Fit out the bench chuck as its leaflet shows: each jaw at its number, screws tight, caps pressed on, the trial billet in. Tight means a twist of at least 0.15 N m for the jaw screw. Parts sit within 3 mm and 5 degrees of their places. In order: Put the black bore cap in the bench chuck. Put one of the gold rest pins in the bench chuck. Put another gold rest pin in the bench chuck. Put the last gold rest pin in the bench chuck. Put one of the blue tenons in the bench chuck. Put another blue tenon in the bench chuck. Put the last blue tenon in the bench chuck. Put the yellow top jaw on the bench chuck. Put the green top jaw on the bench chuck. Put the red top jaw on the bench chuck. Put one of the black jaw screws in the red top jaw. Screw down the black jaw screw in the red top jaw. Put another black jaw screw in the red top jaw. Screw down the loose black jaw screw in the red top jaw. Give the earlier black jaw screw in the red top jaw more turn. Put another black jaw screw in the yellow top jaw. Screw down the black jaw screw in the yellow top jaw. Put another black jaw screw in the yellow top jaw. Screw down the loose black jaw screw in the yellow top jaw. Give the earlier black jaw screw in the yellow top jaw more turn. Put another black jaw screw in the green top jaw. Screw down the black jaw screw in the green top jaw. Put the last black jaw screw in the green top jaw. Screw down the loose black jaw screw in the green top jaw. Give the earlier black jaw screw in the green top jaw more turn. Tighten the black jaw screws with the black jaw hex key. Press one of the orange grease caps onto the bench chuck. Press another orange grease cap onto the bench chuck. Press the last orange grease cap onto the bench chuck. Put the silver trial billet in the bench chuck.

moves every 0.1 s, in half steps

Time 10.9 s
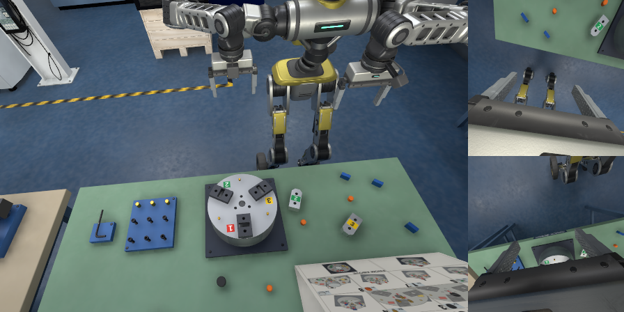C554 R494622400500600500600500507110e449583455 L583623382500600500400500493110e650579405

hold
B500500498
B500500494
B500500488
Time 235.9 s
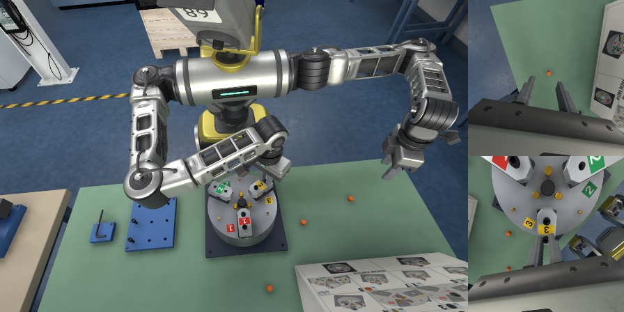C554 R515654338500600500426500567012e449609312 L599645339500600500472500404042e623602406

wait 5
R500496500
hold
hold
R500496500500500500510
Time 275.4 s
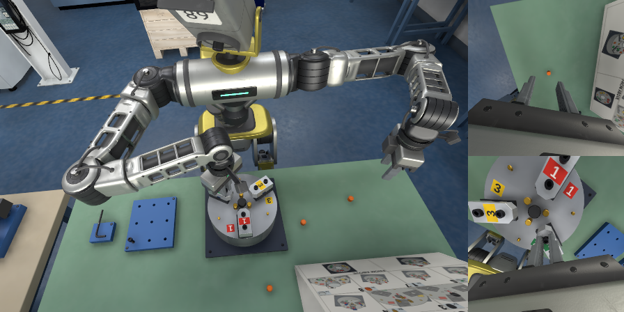C554 R486654331500600500428500430012e416607315 L599645339500600500472500404042e623603406

R501498498500612500500
R501498498500612500500
R501498498500614500500
R500498500498614499500
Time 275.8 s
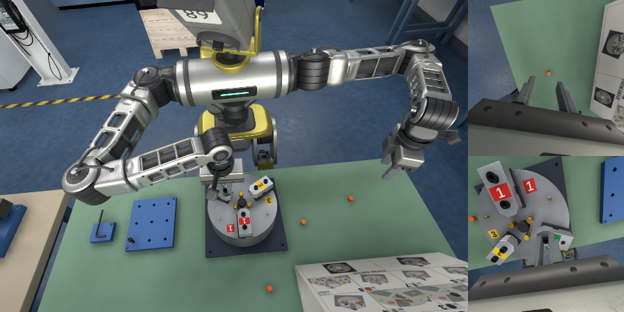C554 R486654331500600501400500507012e416608315 L598645339500600500472500404042e623602406

R500498500497614501500
R500498500500612500500
R500498500500588500500e498496499
R500498500500544500500
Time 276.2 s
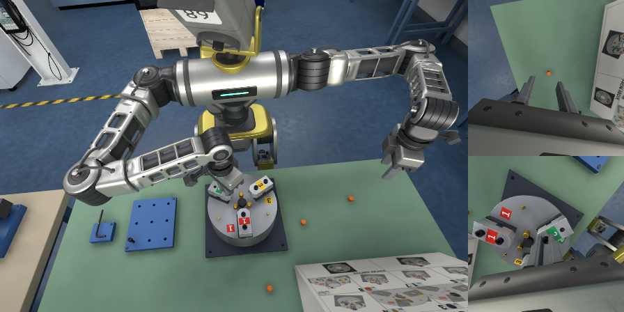C554 R486654331500600500433500574012e416608315 L599645339500600500472500404042e623602406

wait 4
R500496500
hold
hold
R500496500500500500510
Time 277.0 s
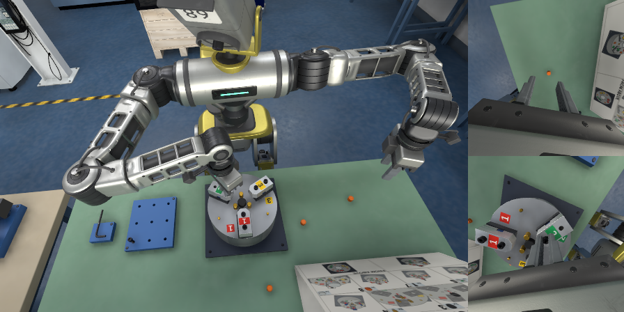C554 R486654331500600500437500577012e416607315 L599645339500600500472500404042e623602406

R500496500500500500508
R500496500
hold
R500500500500476500500
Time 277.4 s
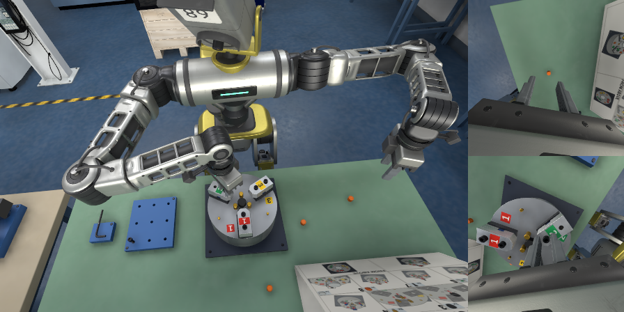C554 R486653331500600500437500577020e416607315 L599645339500600500472500404042e623602406

R500500500500432500500
R500500500500402500500
R500500500500392500500
R500500500500390500500
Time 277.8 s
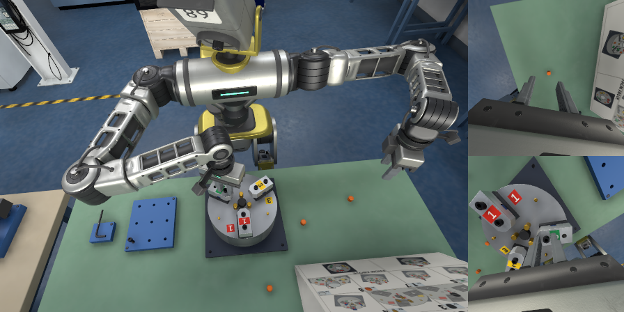C554 R486653331500600500403500526020e416607315 L599645339500600500472500404042e623602406

R500500500500390500500
R500500500500390500500
R500500500499390502500
R500500500499390502500
